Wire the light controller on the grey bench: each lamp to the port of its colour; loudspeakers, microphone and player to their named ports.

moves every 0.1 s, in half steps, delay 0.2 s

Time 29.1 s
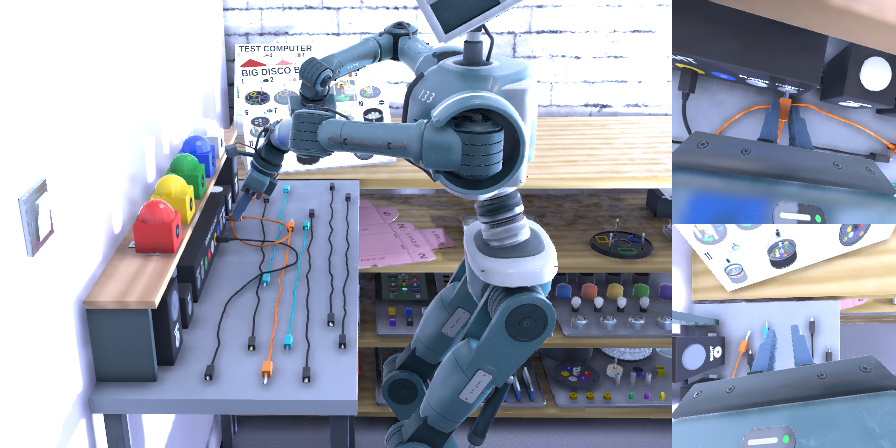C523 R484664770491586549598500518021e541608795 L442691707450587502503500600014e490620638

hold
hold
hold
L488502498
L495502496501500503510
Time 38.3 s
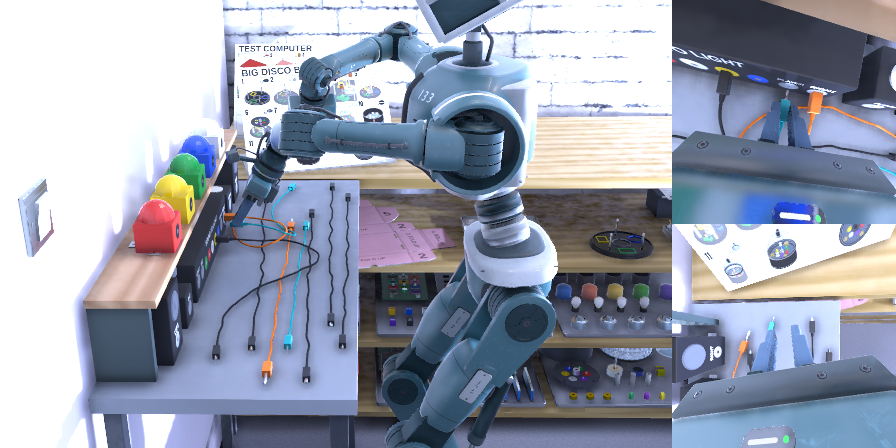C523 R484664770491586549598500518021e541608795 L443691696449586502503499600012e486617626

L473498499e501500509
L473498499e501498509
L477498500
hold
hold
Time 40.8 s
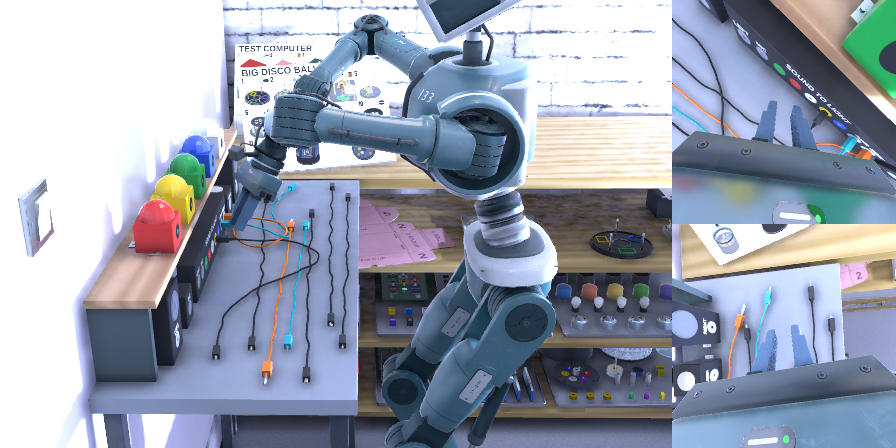C523 R483668751495586550599499512021e522601786 L448677658455586477453499588021e485603601

R496528399498510499500 L516500402499462497500e514496439
R497528401498510499500 L516500402501462498500e517498436
R498524412498510499500 L516500404500462500500e520496439
R499524427497508501500 L516502404500462500500
R498532446499506502500 L518504404500462500500
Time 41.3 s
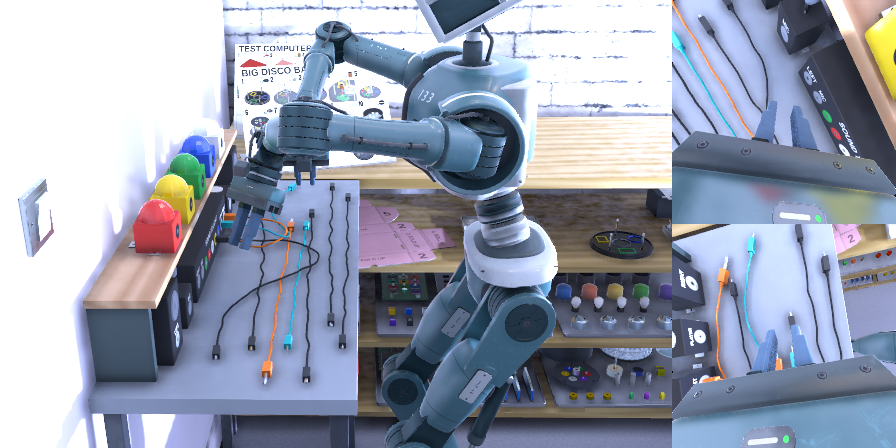C523 R483677721501587550600499500021e499602764 L453676629468587462422499563021e489602584

R499540461500504500500 L518504404499460497500
R500544481498504499500 L518506404499460497500
R499540496 L518508404500462500500e532504446
R500524500 L517508406500462500500e537500443
L516508408500462500500e538504448
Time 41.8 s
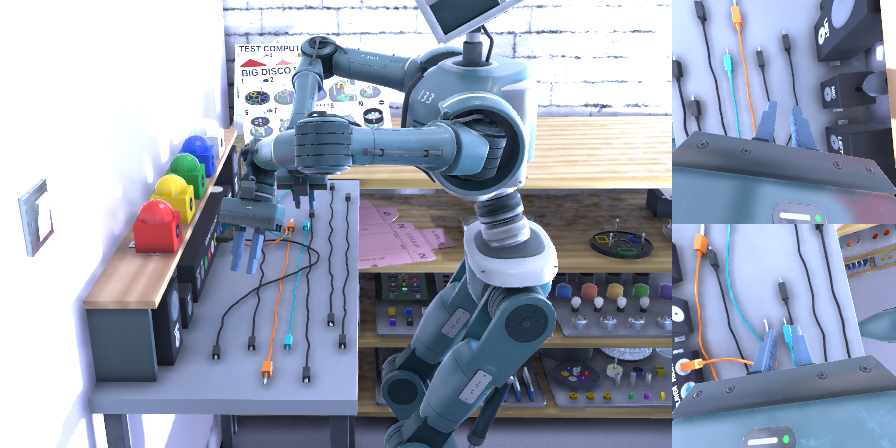C523 R483687710504587549600499494021e491608751 L458678603485587453405500531021e496603567

L514508420500468500500
L511510434500474500500
L509520450498476499500
L507532462498480499500
L503540480500486500500
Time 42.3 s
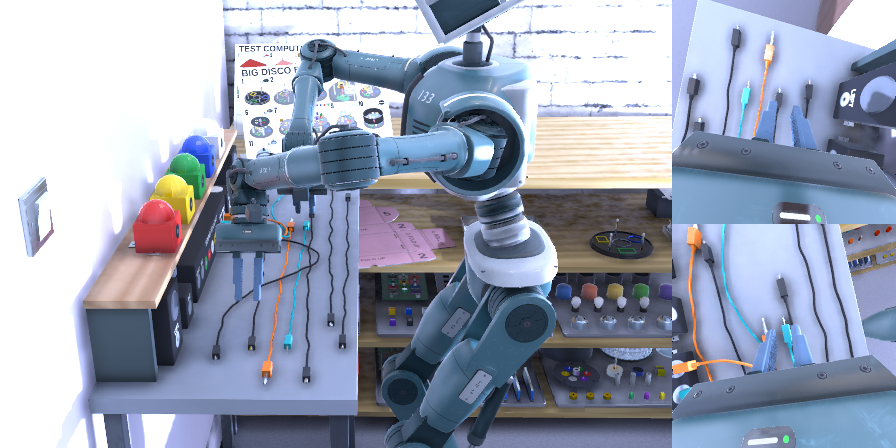C523 R483688710503587549600499495021e491610751 L462680582499587451400500503021e506605554

L502540494500490500500
L502526501
hold
hold
L499500502
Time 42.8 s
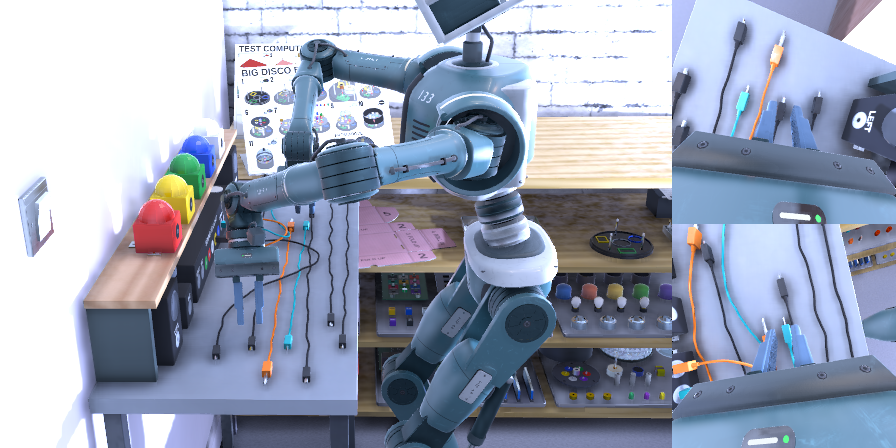C523 R483688710503587549600499495021e491610751 L463689577505587450400500490021e506610553

R500504500
R500516500
R502530501 L500502500
R502534501503500499500 L499516502500506500500
R499530502 L501532503502512501500
R493520502 L501538503502512501500e494508506
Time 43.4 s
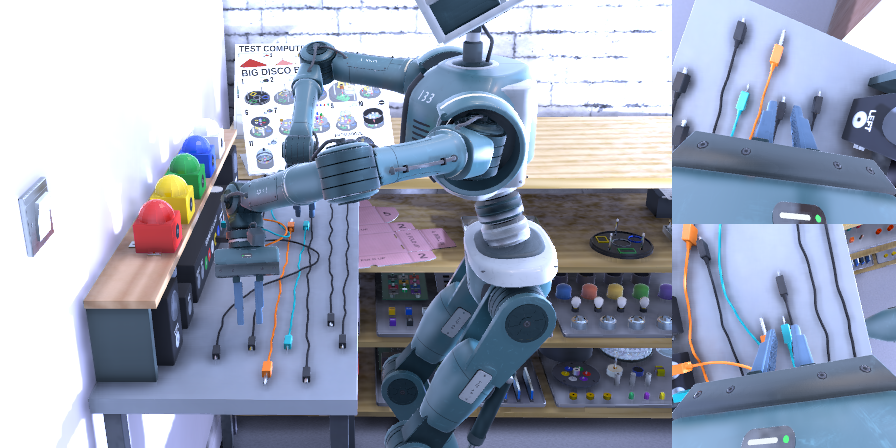C523 R483692710503587549600499495021e490612750 L463689577505587450400500491021e506610553

R487512502 L499536502500508500500e490510509
R489512500 L497528501e494516504
R496514501 L500522500e501518498
Le500510500
R500506500
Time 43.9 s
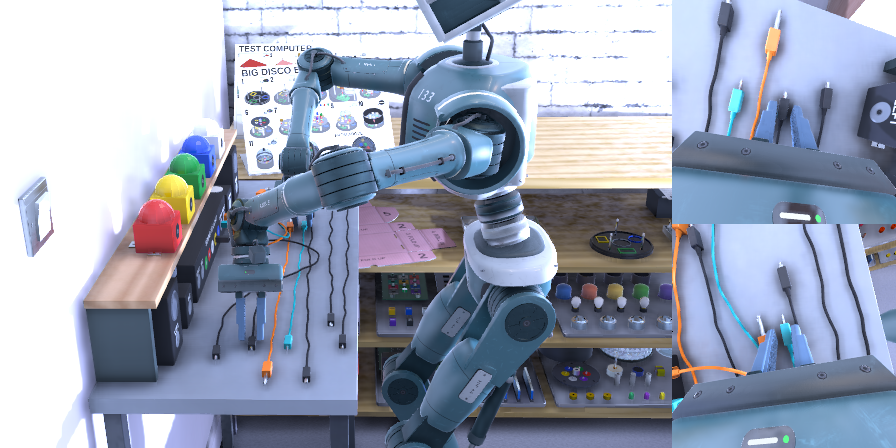C523 R481697710504586550600499495021e489615748 L463698578501587450400500499021e504613554

R500506500498500499479 L500502500500500500479
hold
L498502499
hold
hold
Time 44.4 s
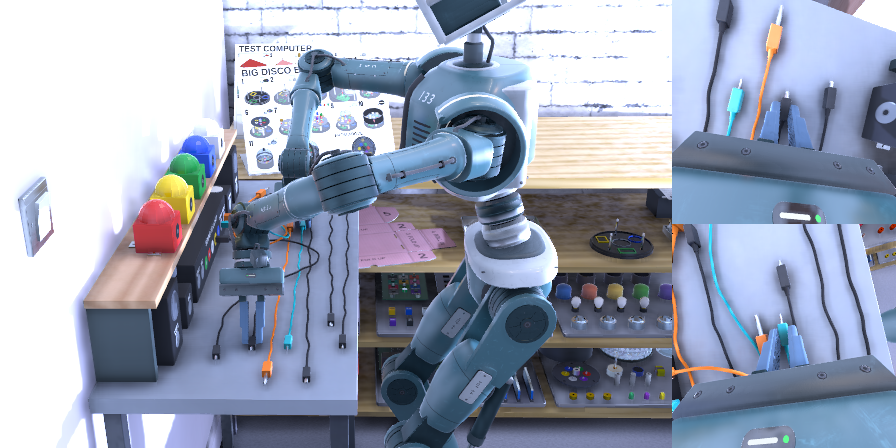C523 R482698710504586550600498495013e489615748 L464699578501587450400500499012e504614554

hold
L497484503500504500500
L497462509500510500500
L494446523500520500500
L492442535500526500500
L490446545500530500500
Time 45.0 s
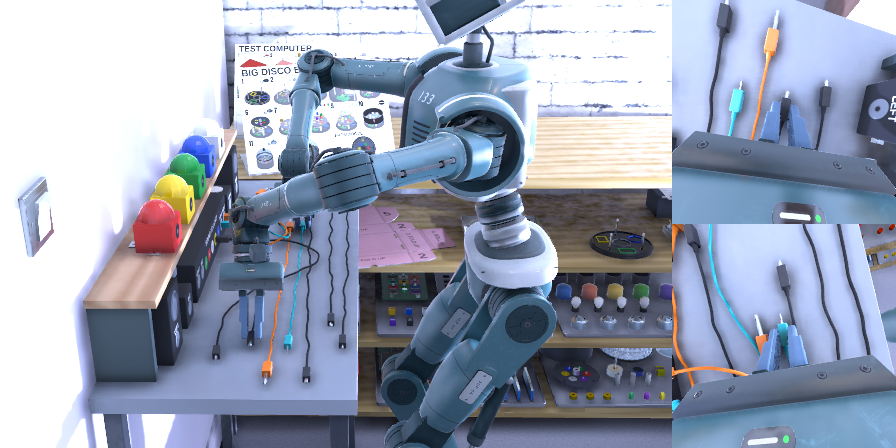C523 R482698710505586550600498495012e489615748 L463695579499587451400500502012e505613553

L488454551498534499500
L487456553498536499500
L487458555500536500500e489472517
L487458555500536500500e492468516
L487462555500538500500
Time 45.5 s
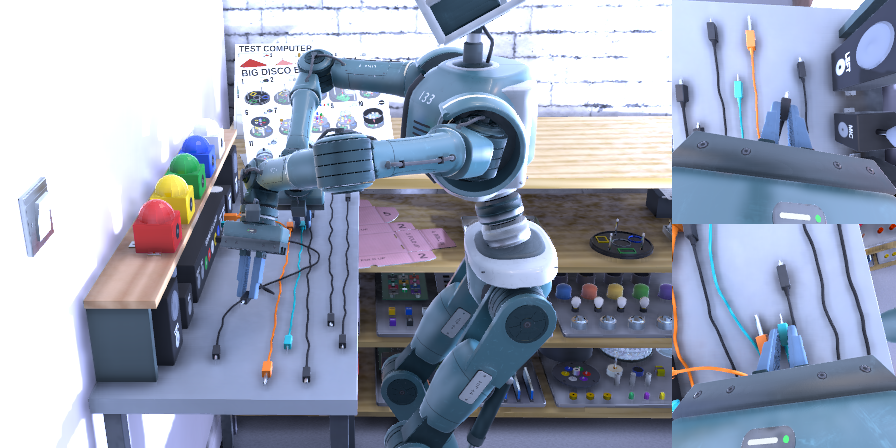C523 R482698710505586550600498495012e489615748 L461681591485587453405500531012e504606556

L487468555500538500500
L487474555500536500500
L488484557500536500500
L488494557500536500500
L488502557500536500500
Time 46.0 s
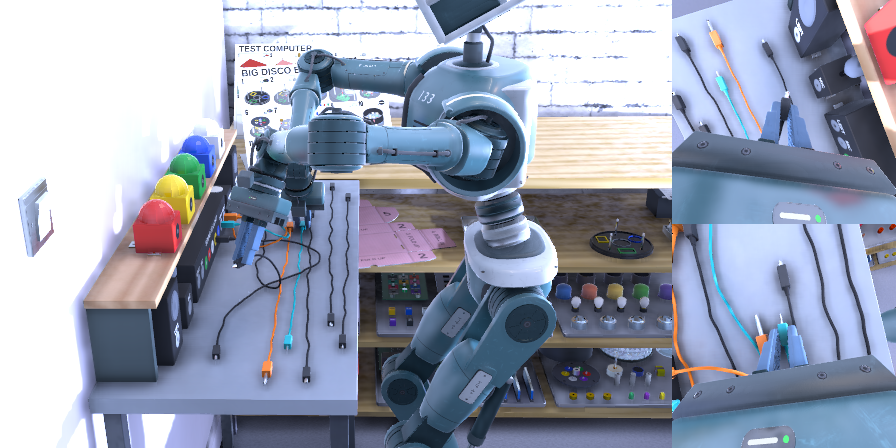C523 R481698710505586550600498495012e489615748 L457671606469587461421500562012e501600561

L488508557500536500500e485496524
L488518557500536500500e483502524
L488526557500538500500e483508524
L488534557500538500500e482514525
L488540557500536500500e482520527
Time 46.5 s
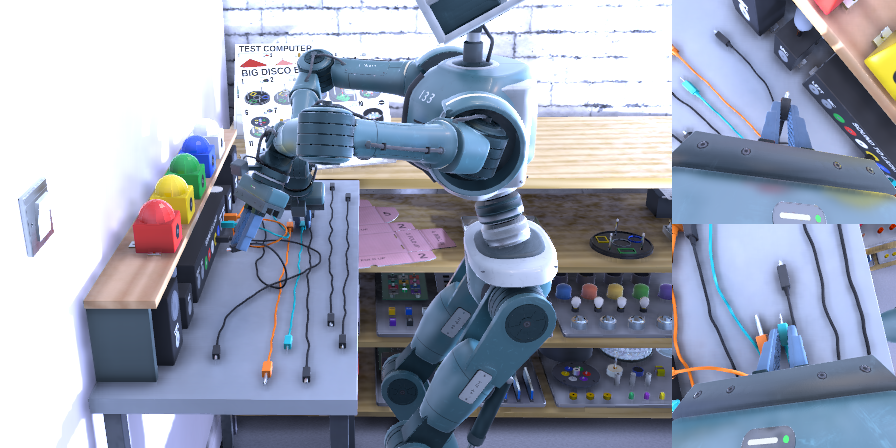C523 R481698710505586550600498495012e489615748 L454672622457587473447500585012e497600568

L490542558502536501500e482524525
L490544556502536501500e483522528
L491538550499532502500e486522522
L491530542499526502500e488520521
L488528534500522500500e491512520
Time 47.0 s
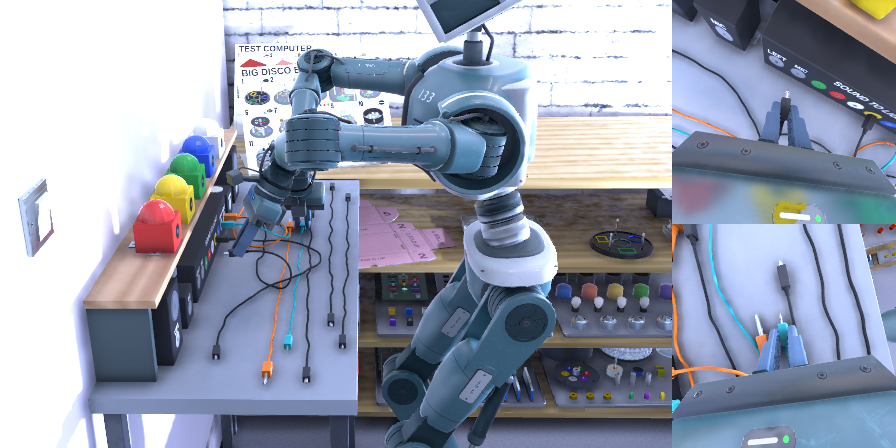C523 R481698710505586550600498495012e489615748 L451683637451587490479499598012e492605575

L480526525500520500500e493514512
L473524516500516500500e495516507
L469520508500510500500
L480512503500506500500
hold
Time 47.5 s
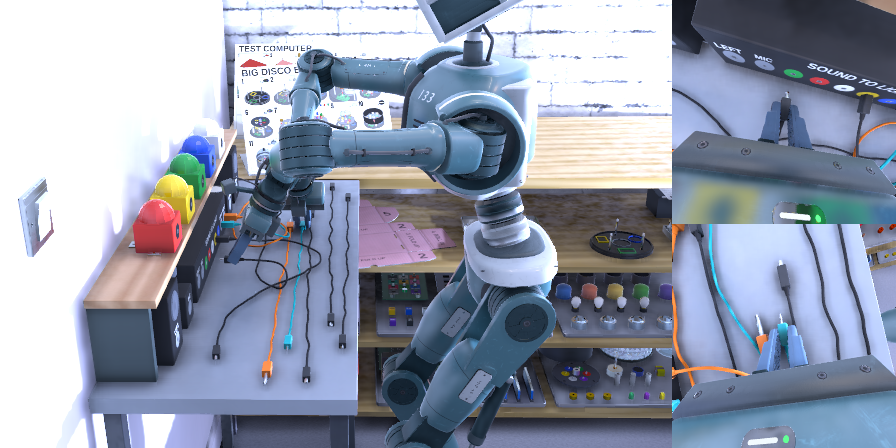C523 R481698710505586550600498495012e489615748 L447690646449586500500500600012e489609579

hold
hold
L489500500
L481502500501500498500
L480502501
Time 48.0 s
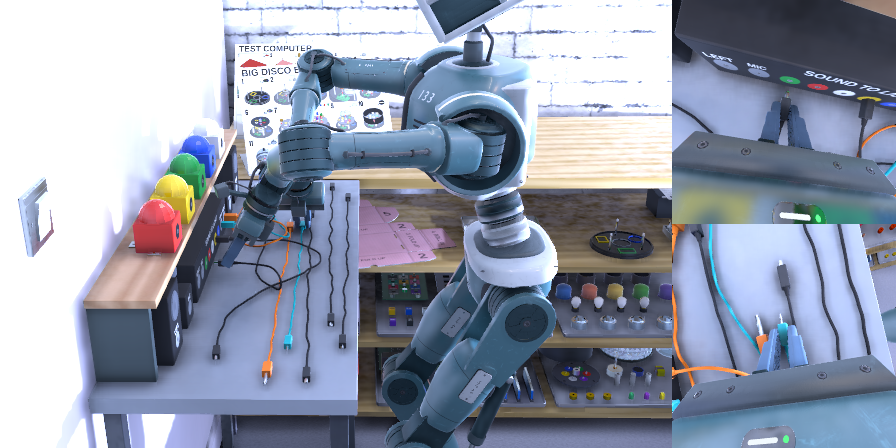C523 R481698710505586550600498495012e489615748 L444692646449586501503500600012e489610580

L480500501
L480500501
L480500501
L475500499
R497506501499502502500 L470500500
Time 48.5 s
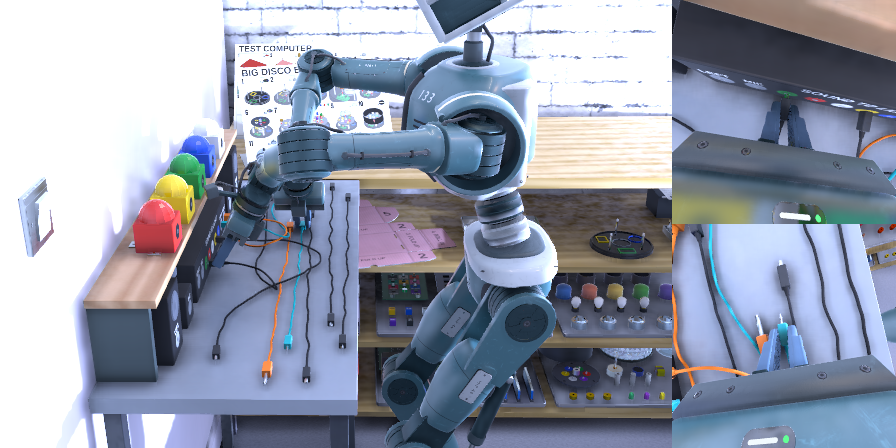C523 R482698710504586550600498495012e489615748 L440692646450587502503500600012e488611581

L477500500
L477500498
R498506499
hold
L479500499
L487500500
L494500498501498504510e501496498
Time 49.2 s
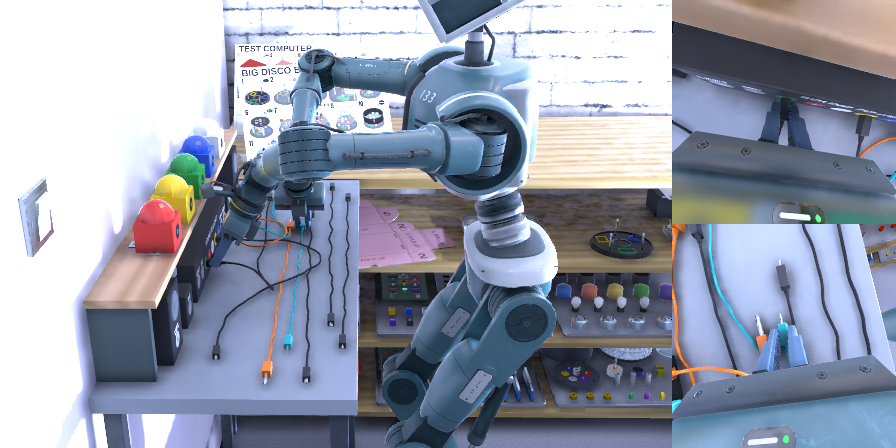C523 R482698710504586550600499494012e489615748 L438692646451587502503500600012e488611581

L496500499501500504509e501496498
Le501498498
hold
L502498501
L511482500
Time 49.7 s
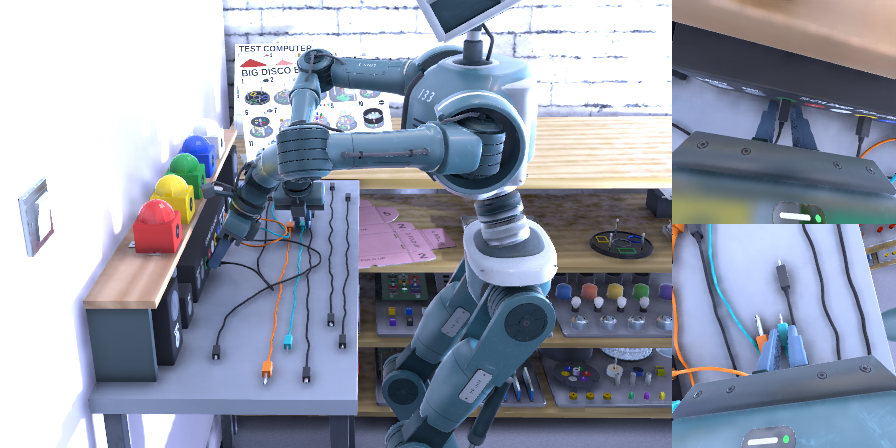C523 R482698710505586550600498494012e489615748 L438692646449586502503500600021e488611581

L520464497500498500500
L530446483500488500500e513460481
R498502499499498502500 L536436466500478500500
R498486495499494502500 L539432452501470498500
R495468490499490502500 L537432443501464498500
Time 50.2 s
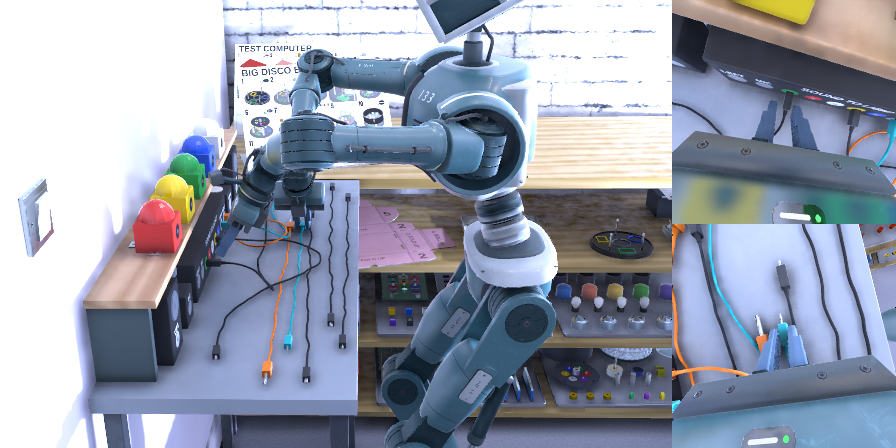C523 R482698710505586550600498494012e489615748 L443682643449586499497500600021e490606579

R492450476500484500500 L537430439500462500500
R488440464500476500500 L539432440500462500500e529460466
R481444453500470500500 L539434440501460498500e530460470
R477450447500468500500 L539438440499460497500e532464471
R474454442500466500500 L540448438498462499500
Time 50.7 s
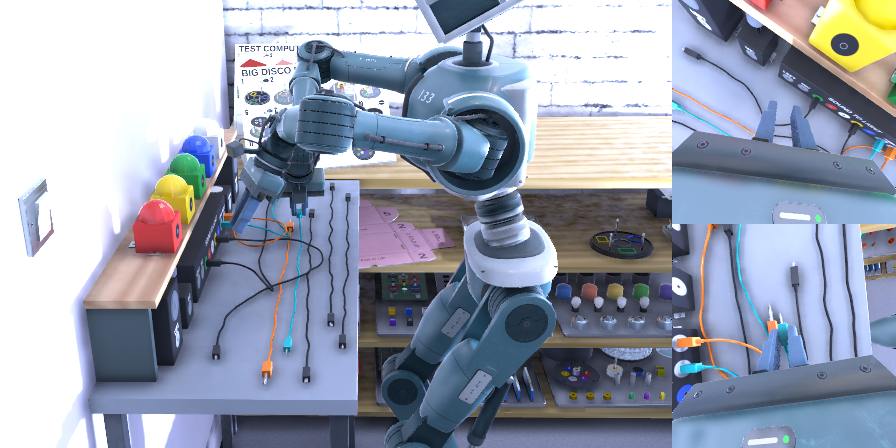C523 R480688705497587550600499507012e489609746 L452665630452586485468499595021e497595569

R473454439500464500500 L540460436500460500500
R473454439500462500500 L540472436500460500500
R472456441500464500500 L542484437498462499500
R473464439500464500500 L543498435500462500500
R473472439500464500500 L543512433501460498500e530506464
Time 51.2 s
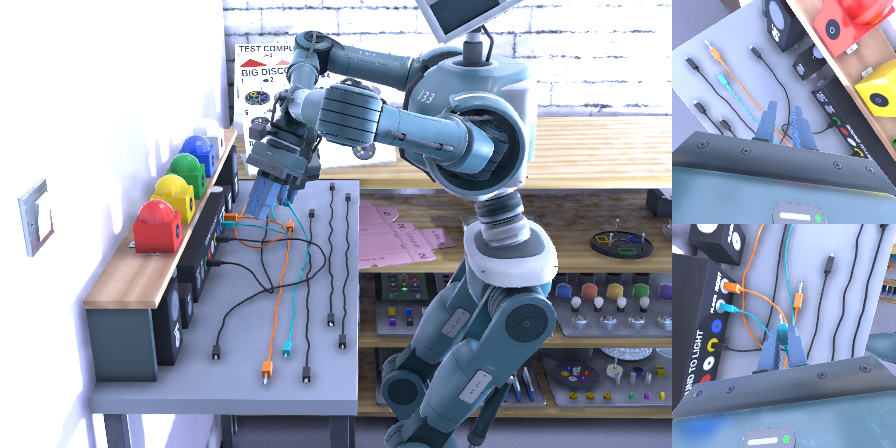C523 R472674688480587545591499542012e487602735 L464652611462586467433499574021e506589560

R474482437500464500500 L543526433501460498500
R474490437499462502500 L545536433498462499500
R474500437499462502500 L546548432498462499500
R474508437500464500500 L543552433500462500500
R474520437500464500500 L540546442500466500500
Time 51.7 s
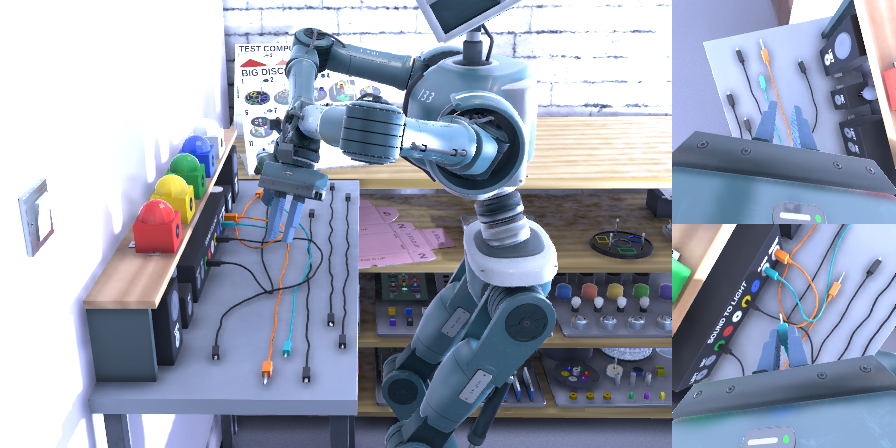C523 R465668671465587535571500571012e487598724 L477658593477586455411500546021e515593550

R474528437500464500500 L533538455500474500500
R474536437500464500500 L525530466500480500500
R474540437498462499500 L518526473500484500500
R476544438497462501500 L513528481500488500500e509508493
R477546439499464502500 L509528488500490500500
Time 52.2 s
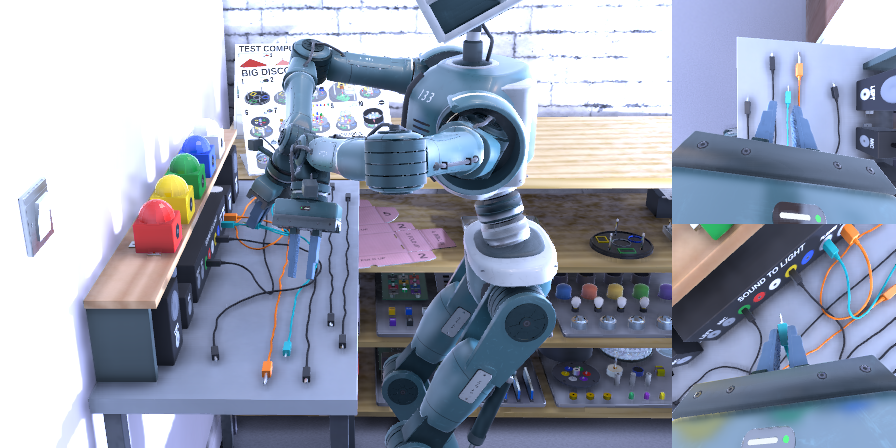C523 R458675654455587522543499590012e486602714 L486669580489587451402500521021e523601541

R478542443500468500500 L502516494500494500500
R480536450500472500500 L501506498
R480530461498476499500
R477528470498480499500
R470526483500484500500
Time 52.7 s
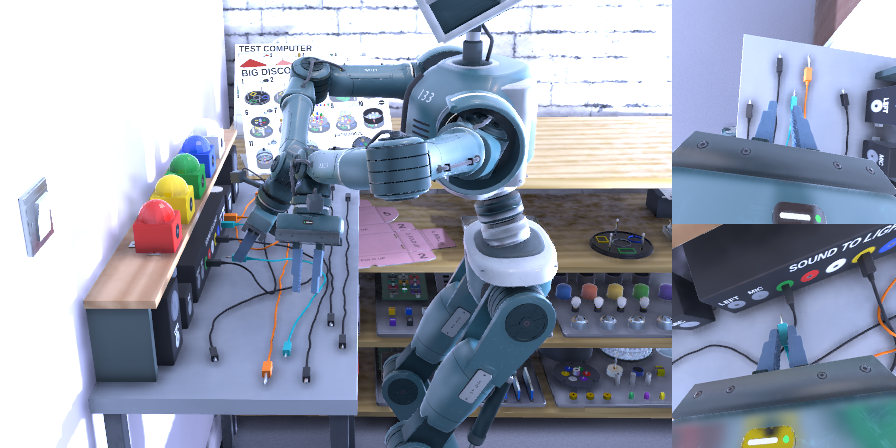C523 R452685640451587508516500599012e486611705 L487673578492587451401500515021e524603540

R470520495499488502500
R481512500
L500500500
hold
hold
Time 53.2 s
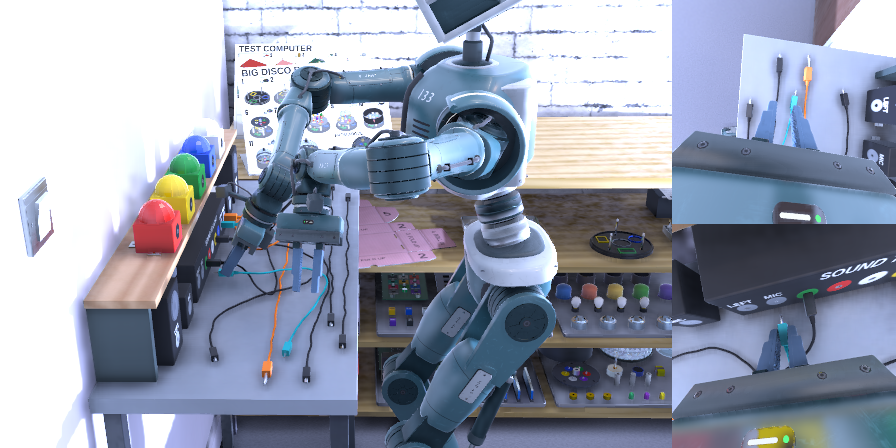C523 R445691635450587500502501600012e486615703 L488673578492587451401500515021e524603540

R489498500
R481496500501500498500
R481496500
R485498499
R485500499
R484500498
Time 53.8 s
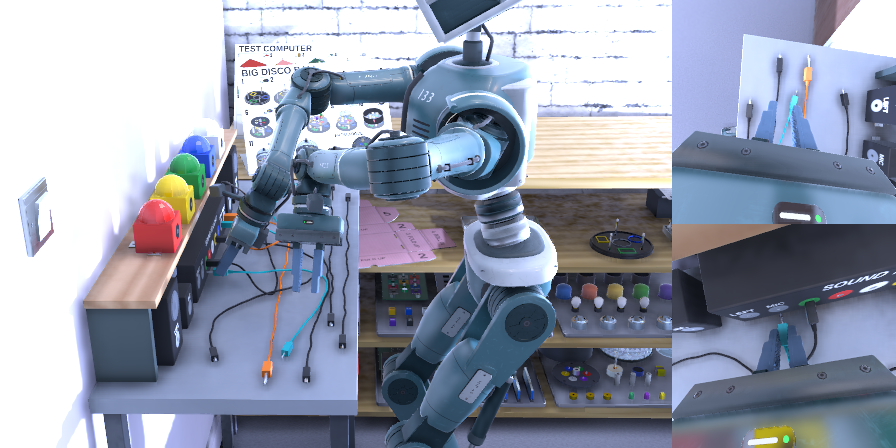C523 R442691635451587501503501600012e487616703 L488673578492587451401500515021e524603540

R483500500
R478500503
R471500502
R471500502
R471500502
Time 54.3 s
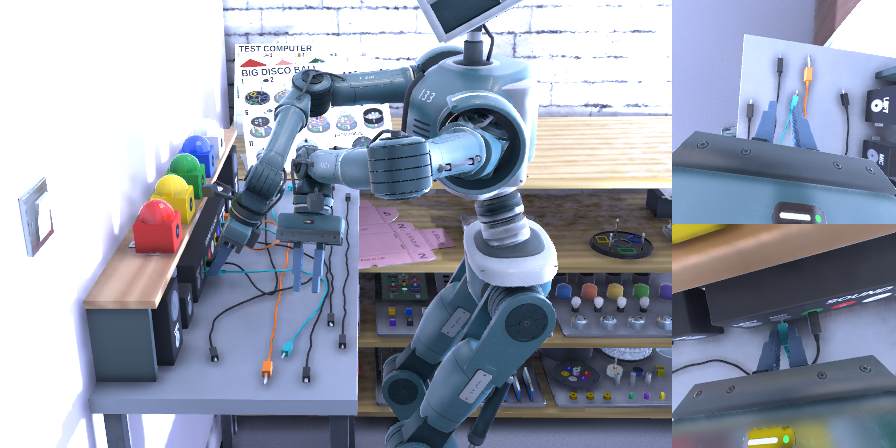C523 R439691635451587500502501600012e487617702 L488673578492587451401500515021e524603540

hold
hold
R487502502
R493502502501500504510
R496500501499500504509
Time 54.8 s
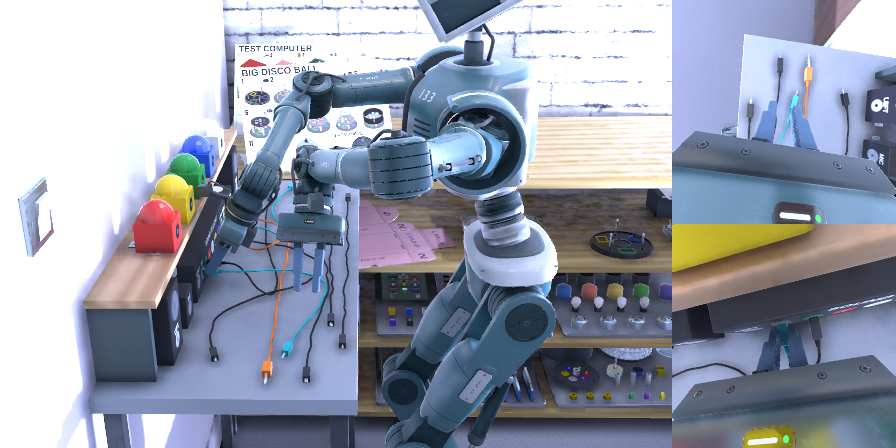C523 R438691635452588501502500600012e487617701 L488673578492587451401499515021e524603540

hold
hold
R502498501 L501498498
R510484502 L500488483
R520466503500502500500 L500476466
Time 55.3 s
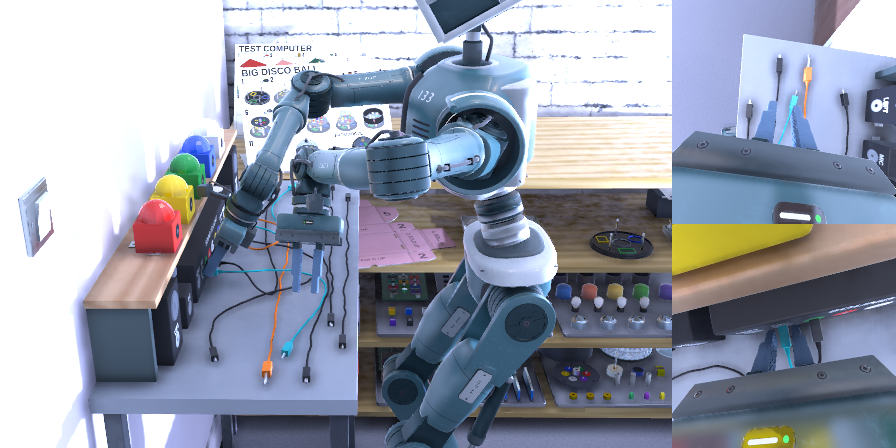C523 R437691635451587500502501600021e487617702 L487673578492587451401500515021e524603540

R528456512502508501500 L500466453
R529454525502516501500 L500464447
R527460542500526500500 L499472455
R525468554498532499500 L499482468
R524472562500536500500 L499496480
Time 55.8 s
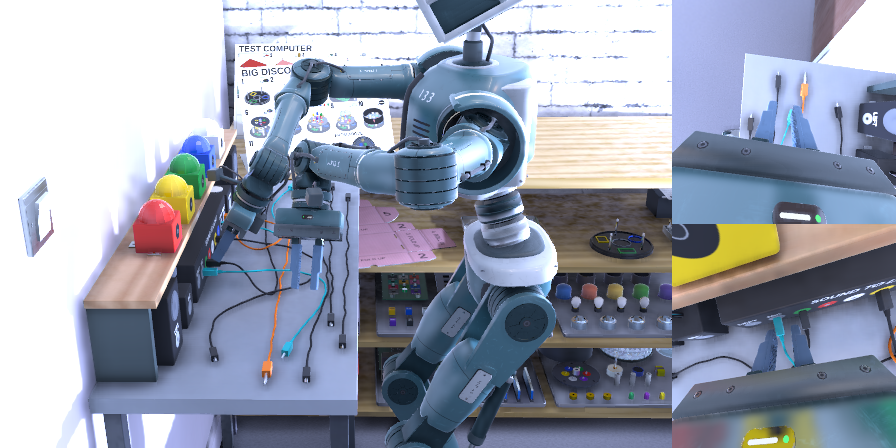C523 R442682638450587504509500600021e486610705 L487667568492587451401500515021e535605535

R526470563501538498500 L500508487
R527468561501538498500 L501510492
R526468563500538500500
R528474563500538500500
R528480563501538498500
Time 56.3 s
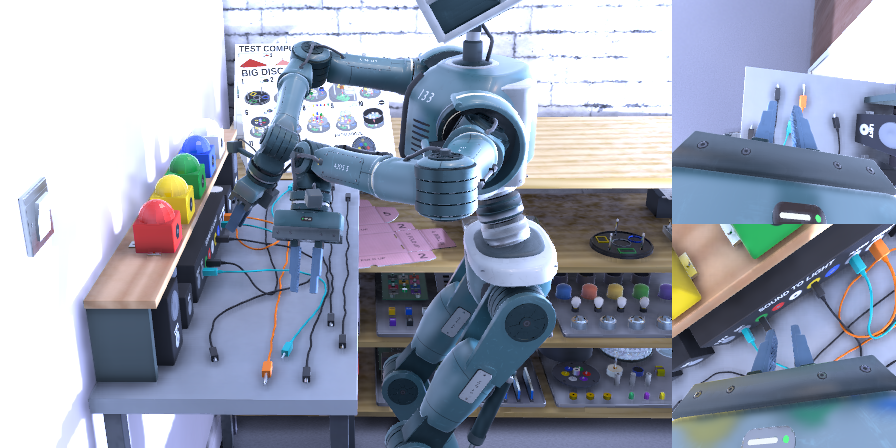C523 R449673654455587520541501591021e486603714 L487666563492587451401500515021e540608533

R528486563503538499500
R528492563502538501500
R530498564500538500500
R530504564501538498500
R529510561501538498500
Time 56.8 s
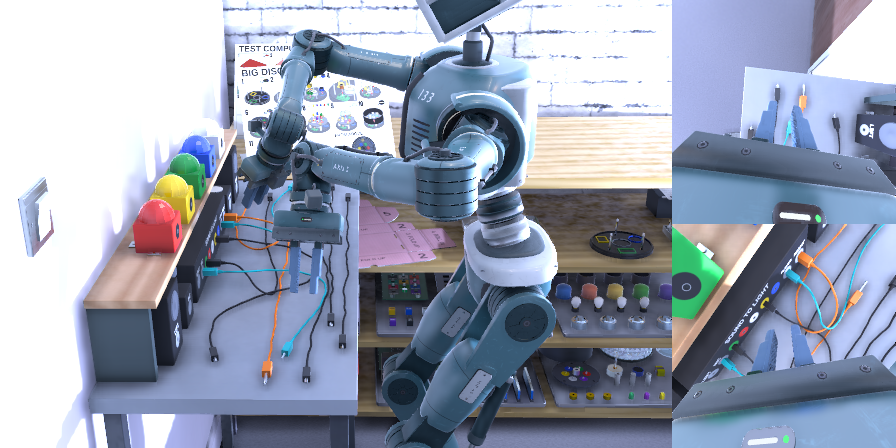C523 R457668672465587535570500571021e487599724 L487666563492587451401500515021e540608533

R531516562500538500500
R531520562500538500500e505504538
R531526562501538498500
R529526561500538500500
R531528562500538500500
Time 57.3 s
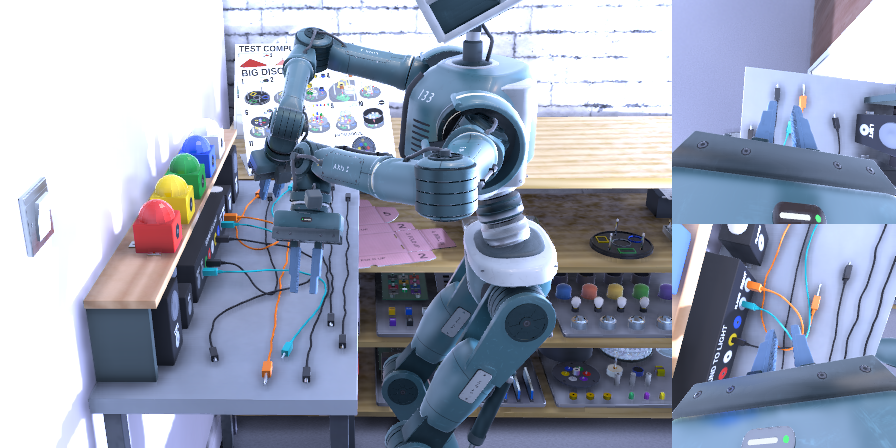C523 R465671689480587545591499542021e488600734 L487666563492587451401500515021e540608533

R527524554500534500500
R524524547501530498500
R519532537501526498500
R514540526500522500500
R508544513500516500500
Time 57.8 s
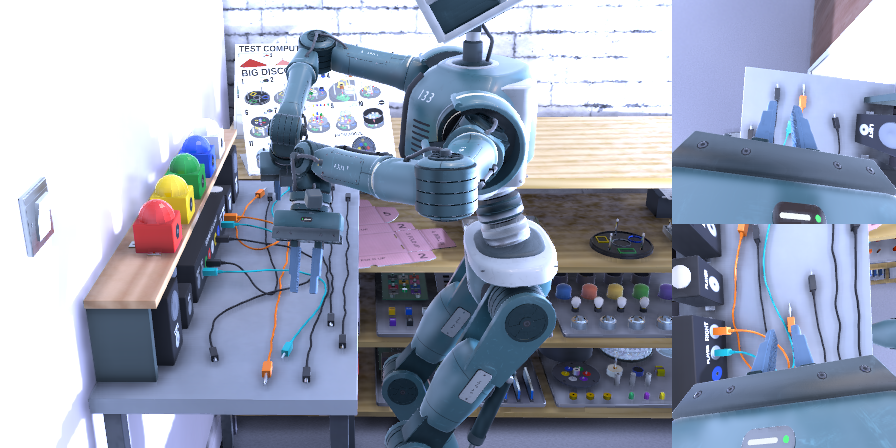C523 R473678704496587549600499510021e490604746 L487666563492587451401500515021e540608533

R503542503500510500500
R501526498500506500500
hold
hold
hold
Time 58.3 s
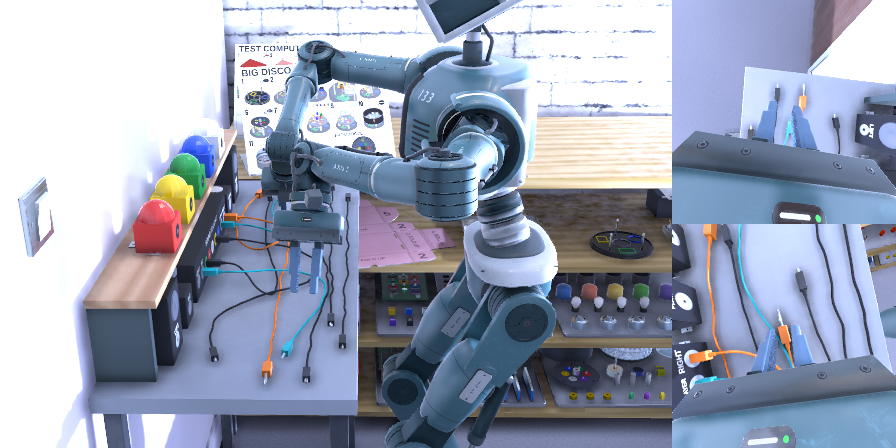C523 R475688708503587550600498496021e489610747 L487666563492587451401500515021e540608533

R497516501500492500500
R495532502500486500500
R496540501500488500500
R496536501
R500528500500498500500
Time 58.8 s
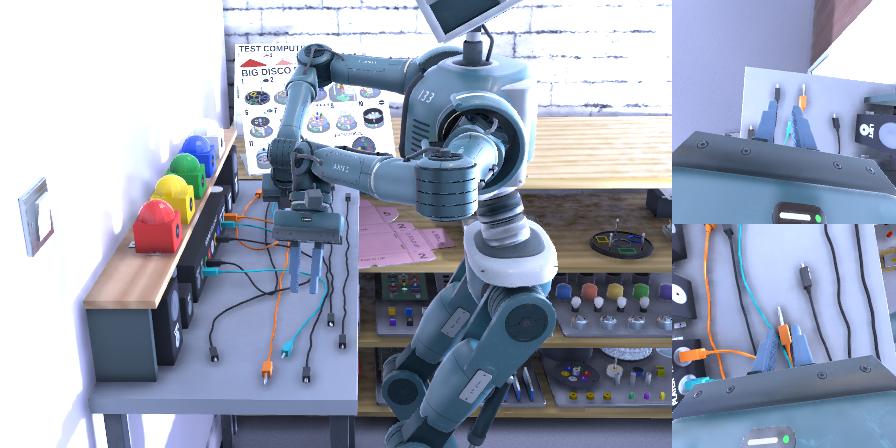C523 R474693708501587550600498502021e489612747 L487666563492587451401500515021e540608533

R500520500
hold
R500506500
R500506500498498499479
hold
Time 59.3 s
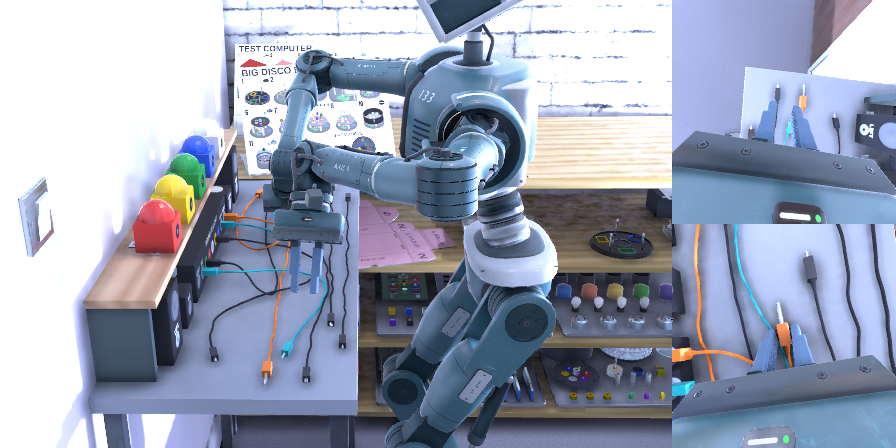C523 R474698708500587550600499503021e488615746 L487666563492587451401499515021e540608533

R500506500498500499500
hold
hold
hold
hold
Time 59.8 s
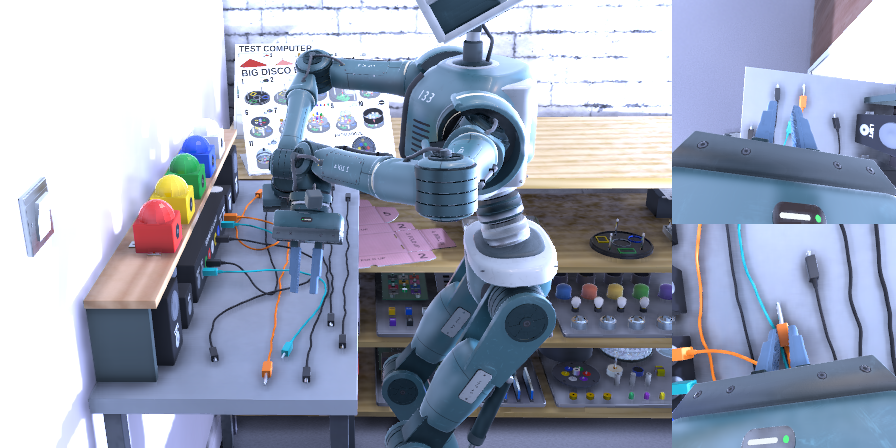C523 R474698708499587550600499504014e488615746 L487666563492587451401500515021e540608533

hold
hold
hold
hold
hold
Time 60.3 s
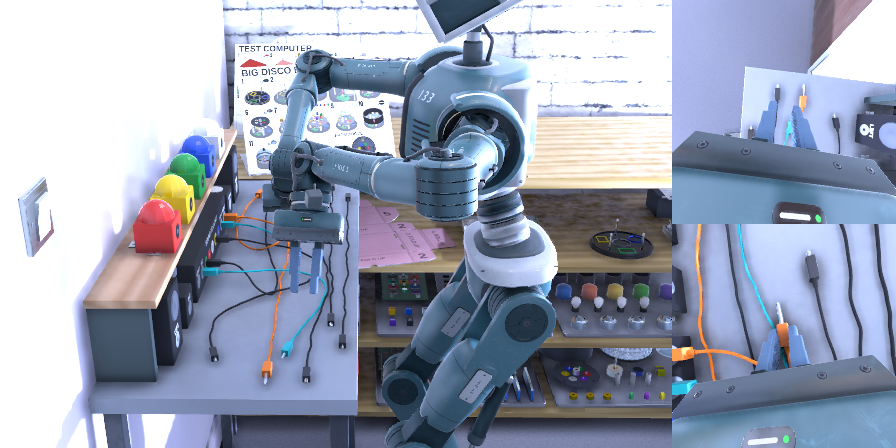C523 R474698708499587550600499504014e488615746 L487666563492587451401500515021e540608533

hold
R503486497499496497500
R502464494501492498500
R499438491500488500500
R497422484500484500500e505446498
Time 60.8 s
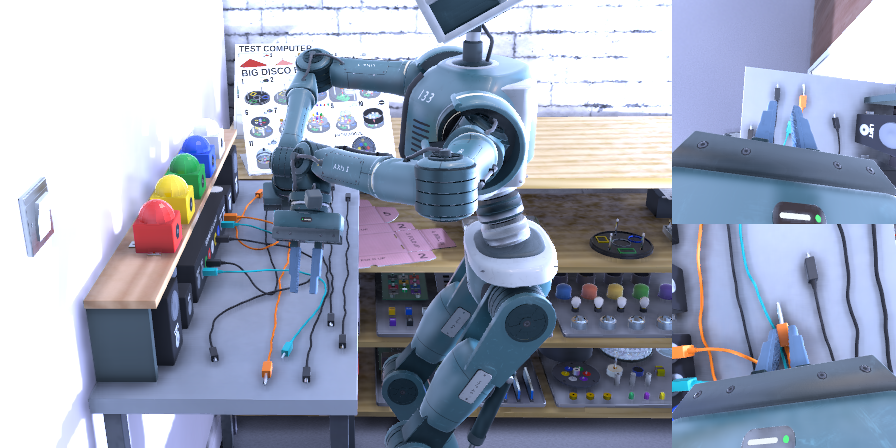C523 R474697708499587549600499505014e488614746 L487666563492587451401500515021e540608533

R494426470500480500500
R489440454500474500500
R484454439500468500500
R481460429502466501500
R479462422500466500500
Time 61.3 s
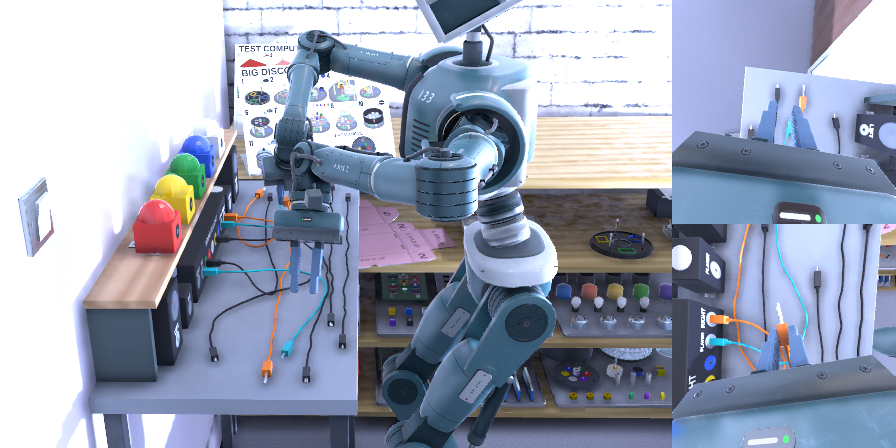C523 R472678699488587548597499525014e489603743 L487666563492587450401500515021e540608533

R479464422500464500500
R479470422500464500500
R479478422499464502500
R479486422499464502500
R481494423500462500500
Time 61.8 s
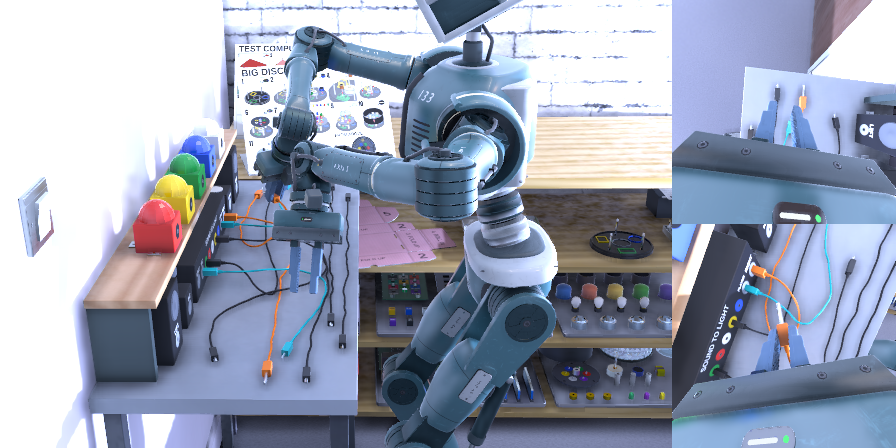C523 R466669679473587542583499556014e487598728 L487666563492587450401500515021e540608533

R481504423500462500500
R480514425500464500500
R482522426498464499500
R482530426497464501500
R482538427499464502500
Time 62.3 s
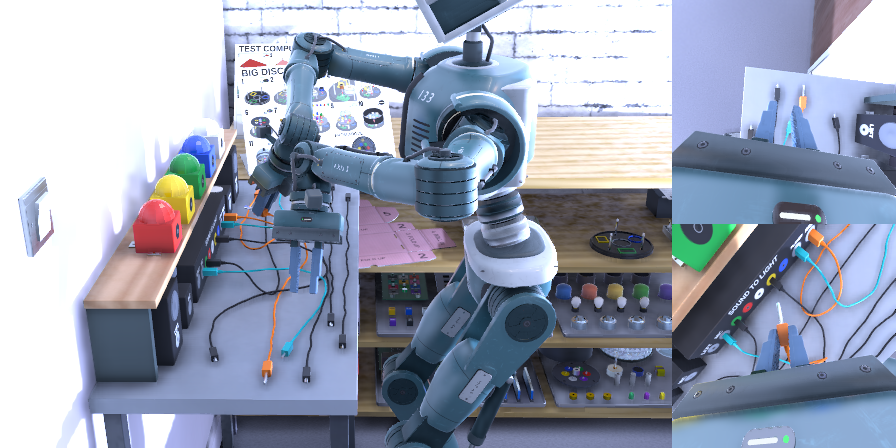C523 R461669658461587530559499581014e487599714 L487666563492587450401500515021e540608533

R482544427500462500500
R482546426500462500500
R483546428499464502500
R487542436499470502500
R487536447498474499500
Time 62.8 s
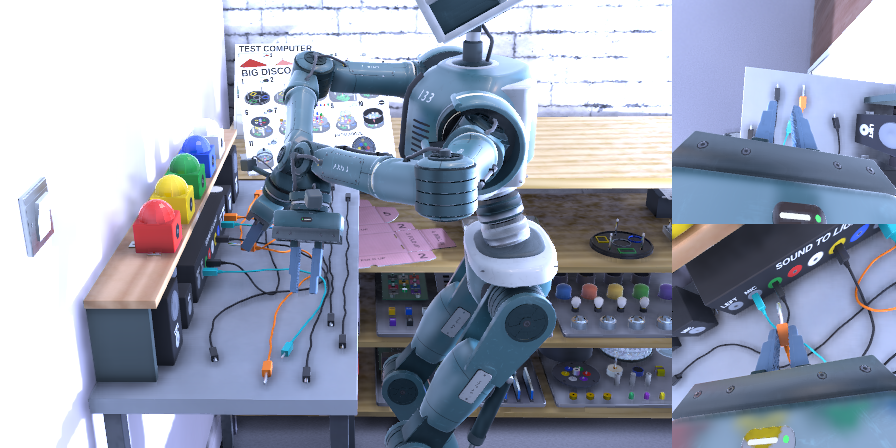C523 R457680637453587514528500596014e488607702 L487666563492587450401500515021e540608533

R485532459498478499500
R479528469500480500500
R473524482500486500500
R470520494500490500500
R481510500
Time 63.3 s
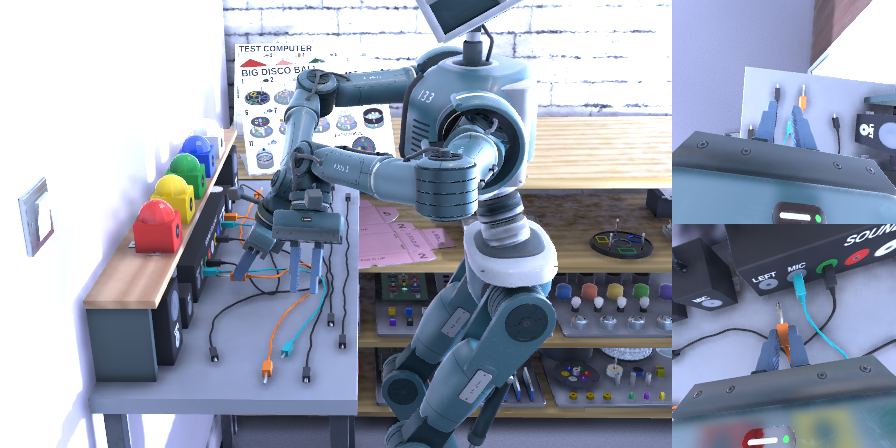C523 R452690625451587503506500600014e490615693 L487666563492587451401500515021e540608533

hold
R500500500
hold
R498500499
R492498499
R484498498
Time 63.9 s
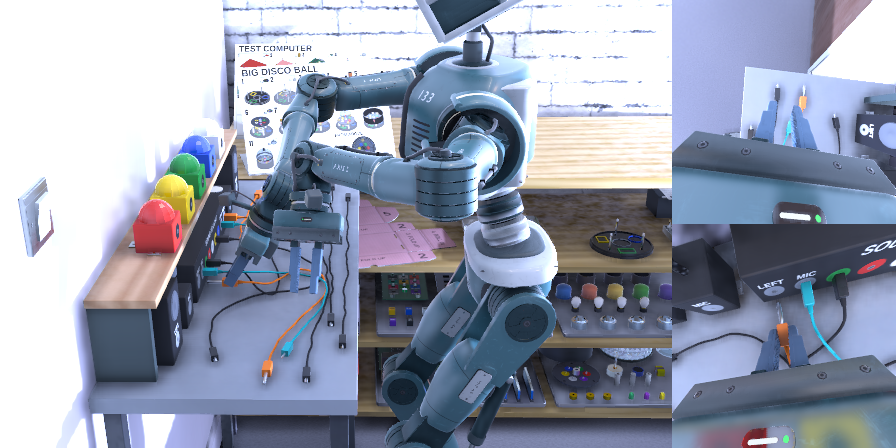C523 R449692625450587501503500600014e490617693 L487666563492587451401500515021e540608533

R482498498499500502500
R483498500
R482498502
R480500501
R478500501
